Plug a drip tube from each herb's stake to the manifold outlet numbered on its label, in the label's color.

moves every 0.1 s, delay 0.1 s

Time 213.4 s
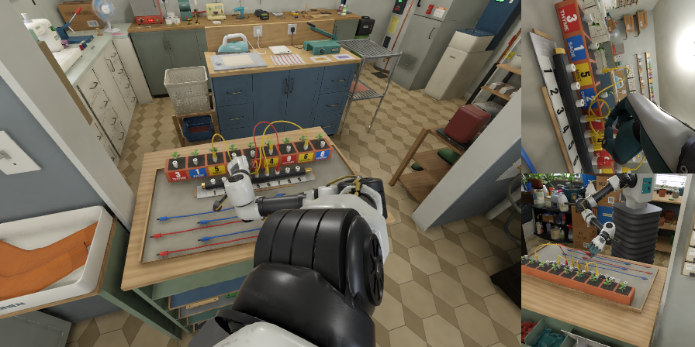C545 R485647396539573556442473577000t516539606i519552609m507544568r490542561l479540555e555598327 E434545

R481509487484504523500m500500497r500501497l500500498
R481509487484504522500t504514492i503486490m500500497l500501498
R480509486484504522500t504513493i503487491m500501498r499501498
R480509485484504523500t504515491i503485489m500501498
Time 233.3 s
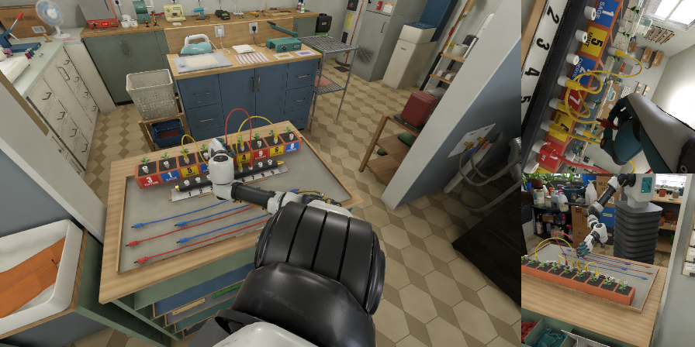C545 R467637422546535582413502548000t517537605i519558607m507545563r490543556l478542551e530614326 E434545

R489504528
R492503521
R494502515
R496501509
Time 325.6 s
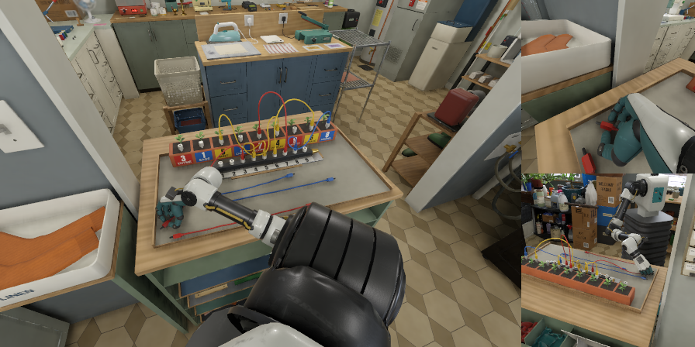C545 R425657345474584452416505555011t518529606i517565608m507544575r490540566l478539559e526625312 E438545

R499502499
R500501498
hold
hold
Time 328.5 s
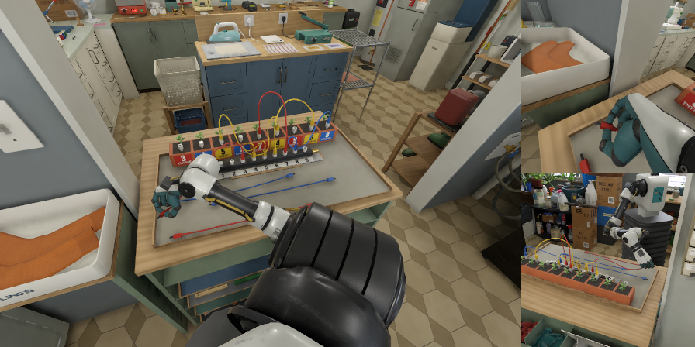C545 R425645348476588459415501552002t518534606i519557607m507545563r490543556l478542551e526622316 E438545

R501480525525492498500
R501483524526492497500t501511494
R502485523526492497500t501510494
R502487522526491497500t501511494
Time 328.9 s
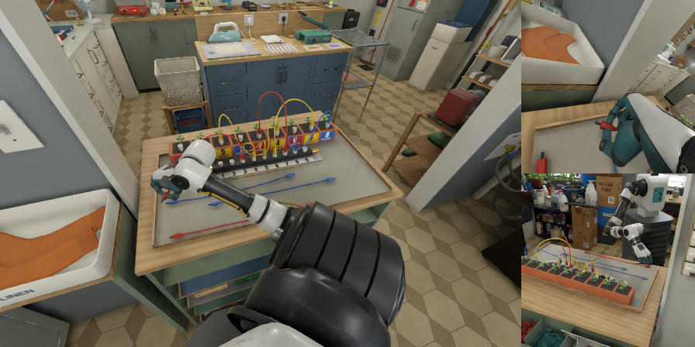C546 R426638360482598492409487539002t518534606i519557607m507545563r490543556l478542551e523620319 E438545

R501487521526491497500t501510494
R501488520526492497500
R502489520526492498500
R502489520526492498500
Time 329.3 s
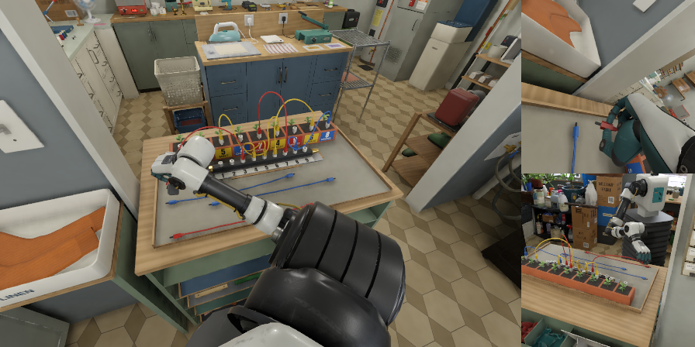C545 R427633370485596523405480523002t517534606i519557607m507545563r490543556l478542551e521621318 E438545

R502489521526492497500t502511494
R501490521526492497500t502510494
R501491522526492497500
R501491523526491498500
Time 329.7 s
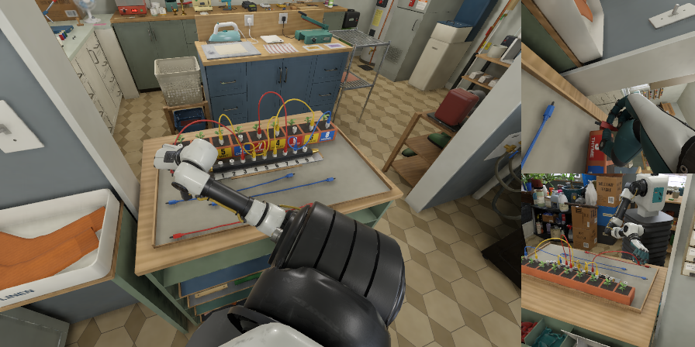C545 R427629381484581557402479502002t518534606i519557607m507545563r490543556l478542551e523622317 E438545

R500492525526491498500t501510495
R498493527526492497500t501511494
R495495531525492497500t501510495
R492497536522493498500
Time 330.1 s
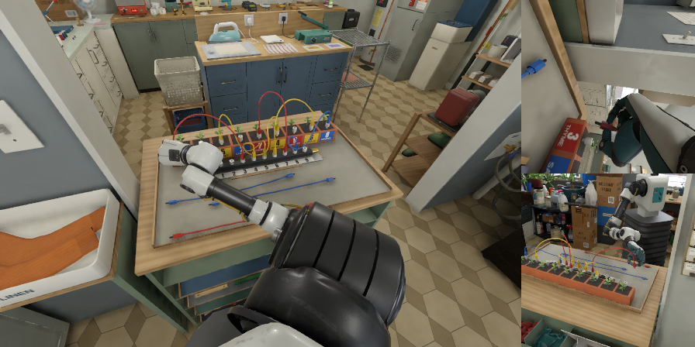C545 R426624395476551583403487480002t518534606i519557607m507545563r490543556l478542551e525621318 E438545

R491500539516495499500t501511494
R490501538508498500500
R491501533t502513492i502487493
R492501525t502516491i502485491
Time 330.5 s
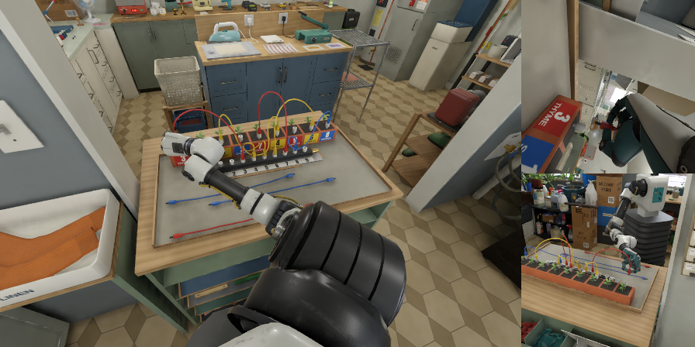C546 R423624411472534590404493472002t518534606i519557607m507545563r490543556l478542551e518618322 E438545

R494501517t502518489i503484490
R496501512t502517490
R498501507t502513493i502488494m500501499r500501499l500501499
R500499502t501510495i501491495
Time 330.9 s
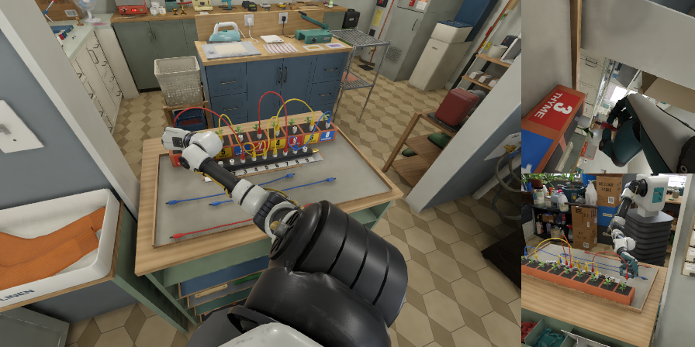C546 R420626420472534590404493472002t518534606i519556607m507545563r490543556l478542551e510615326 E438545

hold
hold
hold
hold
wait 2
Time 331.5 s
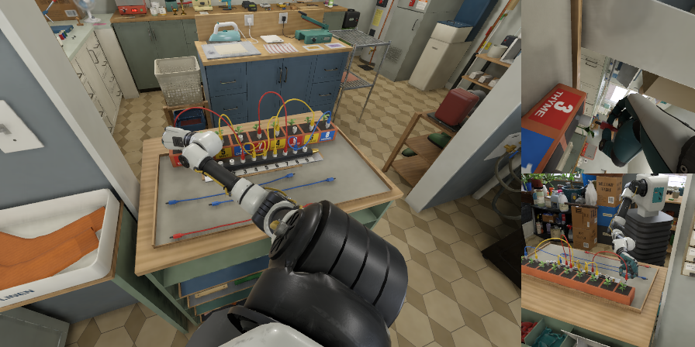C546 R420626421472534590404493472002t518534606i519557607m507546562r490543555l478543550e510615326 E438545

R501497498
hold
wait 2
R501501499499500496500
R501503500499500493500
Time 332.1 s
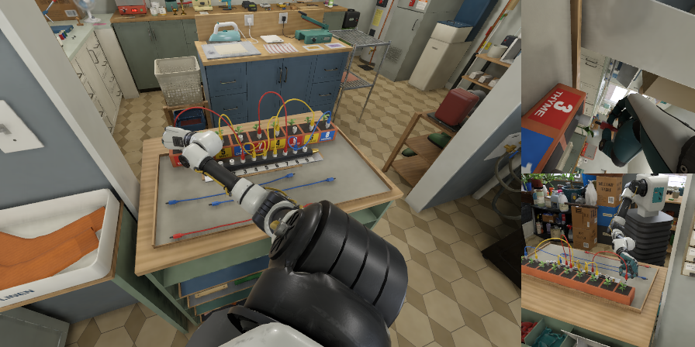C546 R420626421472534590404493472002t518534606i519557607m507546562r490543555l478543550e510615326 E438545

R500503500
R500501499
R501501499
R501501498
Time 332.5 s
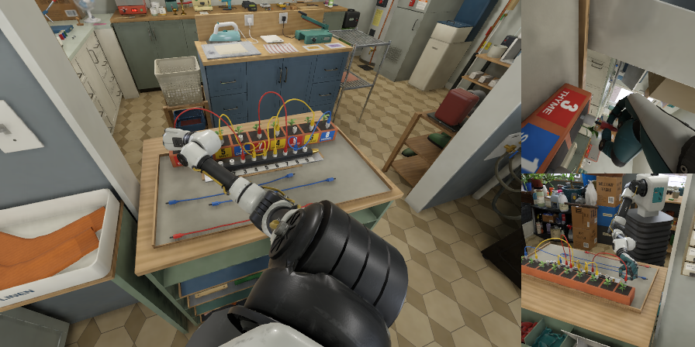C546 R420628421474537589404499472002t518534606i519557607m507546562r490543555l478543550e508614326 E438545

R500503498
R500503498
R500503499t501511494i502489494m500499501l501499501
Rt502513493i503487493
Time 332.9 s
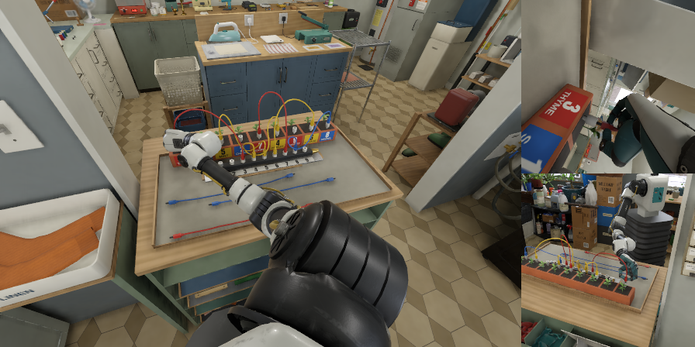C545 R420629421474537589404499472002t517534606i519557607m507546562r490543555l478543550e508615326 E438545

Rt502515491i503485491
Rt503517490i504484490
Rt503520487i504481487
R501504499t504521486i505480486
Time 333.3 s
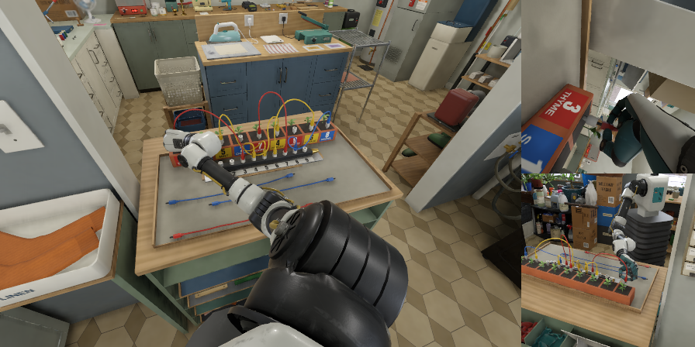C545 R420629422474536589404499472002t517534606i519557607m507545563r490543555l478542551e508615326 E438545

R500507499t504521487
R500509498499500499500
R500509498
hold
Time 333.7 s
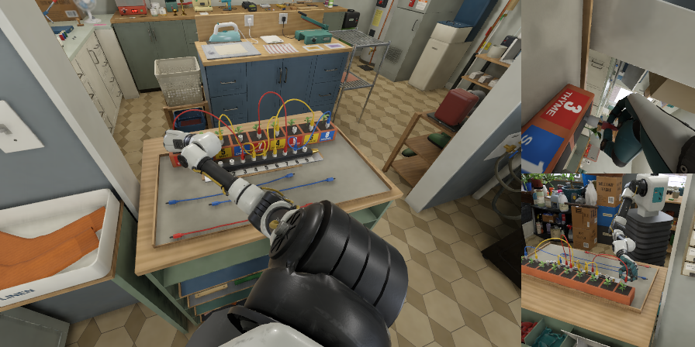C545 R420630422474536589404498472001t516535605i519557607m507545563r490543555l478542551e507615326 E438545

R501507499
hold
hold
hold
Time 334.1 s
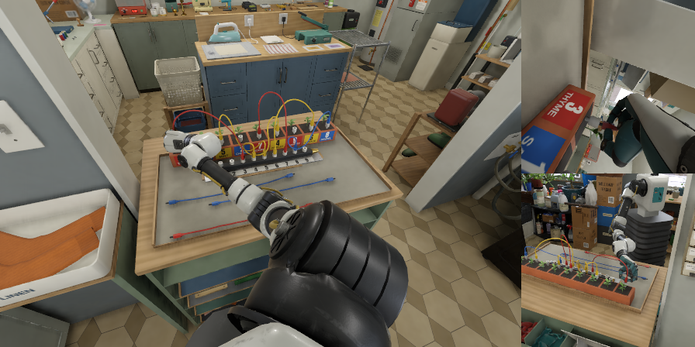C545 R420631422474536589404499472001t516535605i519557607m507545563r490543555l478542551e507615327 E438545

R501504498t502511495i502489494
R501501498t501500500i500499500
R501499499t500498500i500502500
R501498499t500496501i500503500
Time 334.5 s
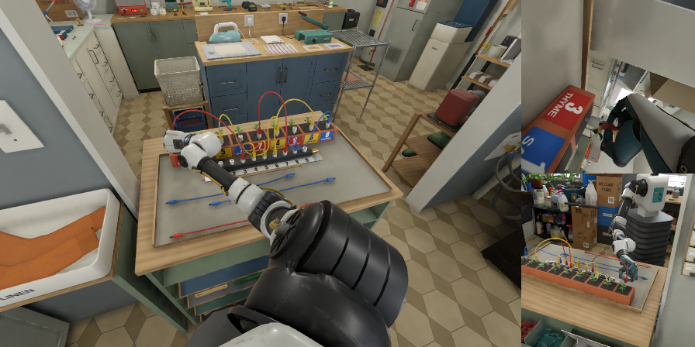C545 R420630422474537589404499472002t516535606i518558608m507545563r490543555l478542551e507615326 E438545

R500494498
R500490498t500498500
R501488498t500500499i499502500m500500502r500499501l500499501
R501489498t501500499m500499506r500499502
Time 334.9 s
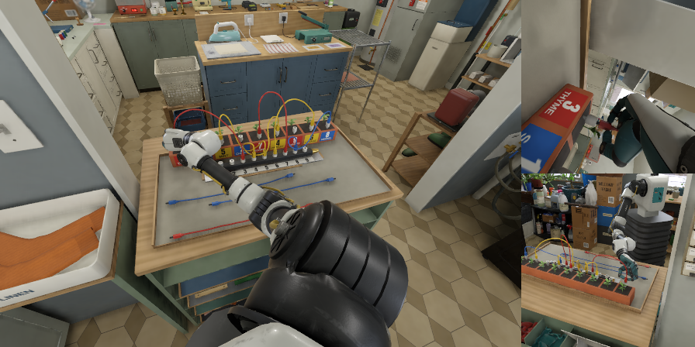C546 R420629421474538589404499472007t516531606i518560607m507545563r490543555l478542551e508614326 E438545

R501493498t501500500r500499505l500498505
Ri500501500m500500506r500497505l500499504
Rt501500501m499500506r500498506
Rr500499505l501498503
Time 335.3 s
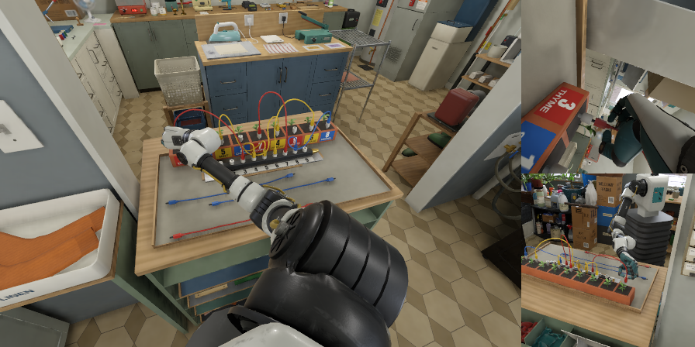C546 R420627421474537589404499472007t517531606i518562608m507544569r490541560l478540555e508614327 E438545

Rt501505500i501495500m500500503r500500504l501499504
Ri500495500
Ri500495500m500500501
Rt500502500i500495500
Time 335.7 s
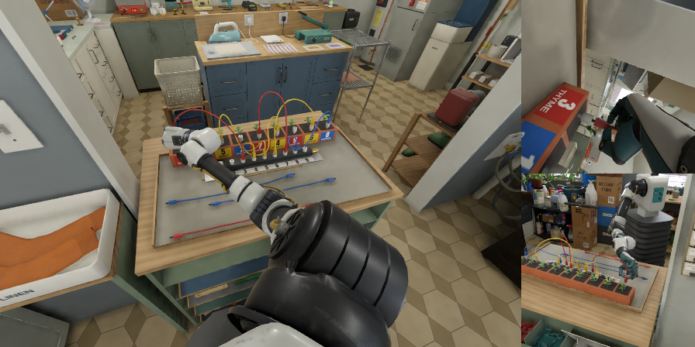C546 R420627421474537589404499472001t518535606i518559608m506544574r490540566l479539559e508614327 E438545

Rt500497500i501495500
Rt500499499i500498499
Rt501508496i502492495m500500498r500501498l500501499
Rt501512494i502490493m500500497r500500497l501500497
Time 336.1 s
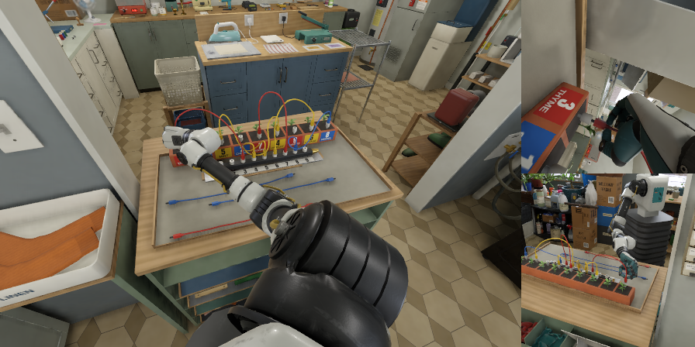C546 R420627421474537589404499472001t518534606i519556608m506543574r490540566l479539559e508614327 E438545

R501499498t501507497i501494497m500500497l501500497
R501503499t501509496i501493497m500500497r500500497l501501497
R502507499t501510495i501492496m500500497r500500497l500500498
R502511499t501512494i502490495m500500497l500500498
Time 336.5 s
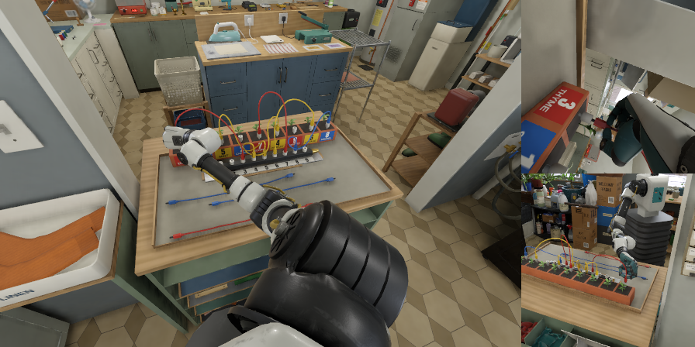C545 R420627422474537589404499472000t517535607i519554607m506544570r490540562l479540556e508614327 E438545

R502515499t502514492i503489494m500500497r500500497l500500498
R502519499t502515491i503487493m500500497l500501498
R503522499t502516490i503485491m500500497r500501497l500501498
R503522499t503516490m500500497l500501498
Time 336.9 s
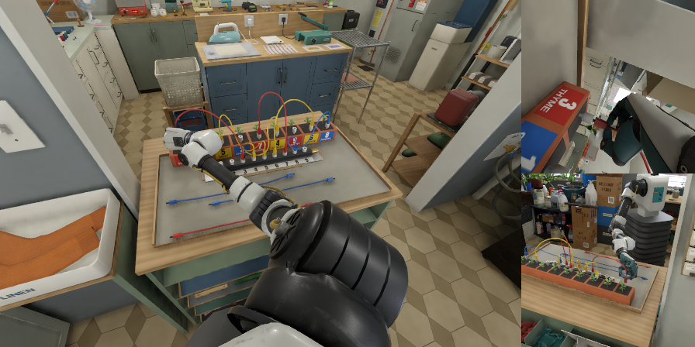C545 R420627423473535590404498472000t517536607i519555607m506544566r490540559l479540553e508614328 E438545

hold
R503517499t503516490m500501498r499501499l500501499
R502513498
R502510498
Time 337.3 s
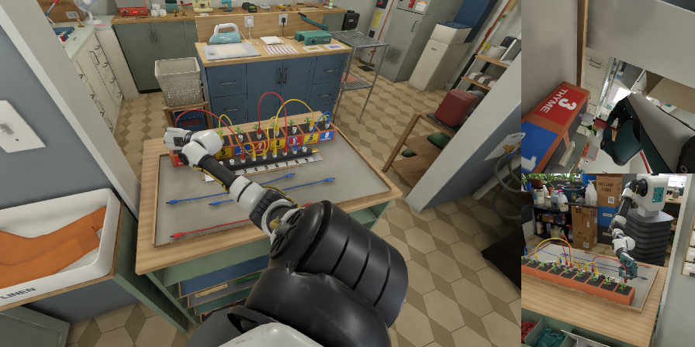C545 R420627423473535590404498472000t517536607i519555608m506544564r490541557l478541551e508614328 E438545

R501507498r500502499
R501506498
hold
hold
R502510498
